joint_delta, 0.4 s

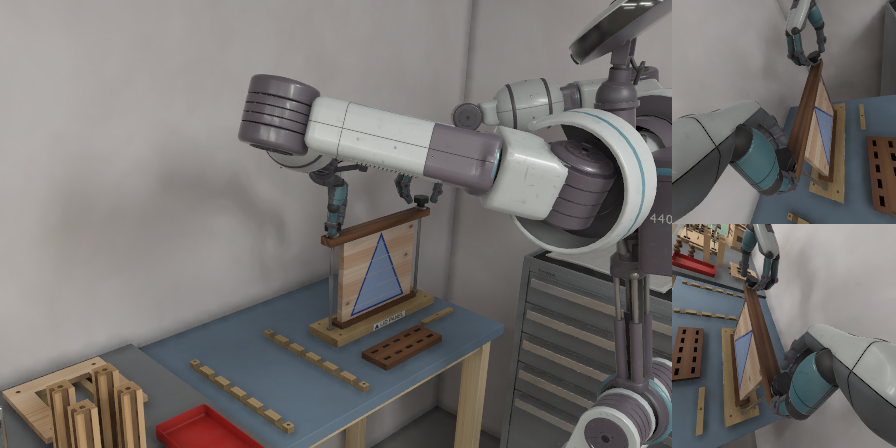R joints 114 64 -114 107 102 -41 -14, 657 -263 321, 0 0 -100, 63 77 0, 51, tips 21 22 153, 29 93 154, 6 93 154. L joints 118 45 -120 109 91 -33 10, 663 80 318, 1 0 -100, -59 81 -1, 51, tips 21 -22 153, 30 -94 154, 6 -94 155. Torso joints 556. Base. Camera -467 1262 894, 65 -68 -33, -72 -70 3

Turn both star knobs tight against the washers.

R386466640395693329083499t500500499i500500500m500501500 L468497547564196349999499t500500500m500500499 B500500500
